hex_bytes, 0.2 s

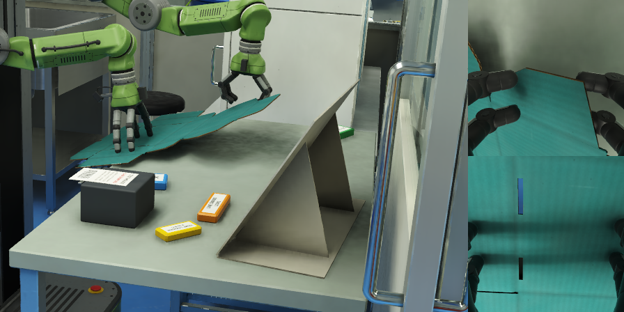R -226 528 1870, 19 98 -3, 20 0 98, 126, tips 19 -73 147, 18 73 147, -18 74 146, -18 -75 145. L 54 456 2033, -5 100 3, 95 5 -30, 48, tips 18 32 131, 18 -32 130, -18 -32 130, -18 33 131. Base. Camera 1342, 2 29 96, 100 -6 0

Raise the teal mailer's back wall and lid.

7AD8037FF7F096E7FC1BF8008008008008008008008008008008008008217AF7A67BE7E47E39E2800800800800800800800800800800800800800800800
